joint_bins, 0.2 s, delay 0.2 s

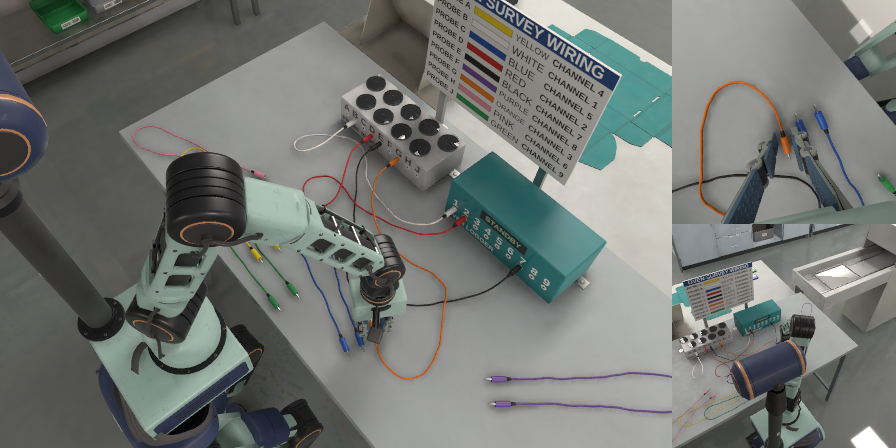R joints 57 18 26 129 -14 36 -81, 331 -198 22, 0 -1 -100, -87 49 0, 24. Torso joints 318. Base. Camera -9 -526 1134, 33 43 -84, 78 -63 -2

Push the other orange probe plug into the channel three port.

127 128 128 128 129 127 128 1 128 128 128 128
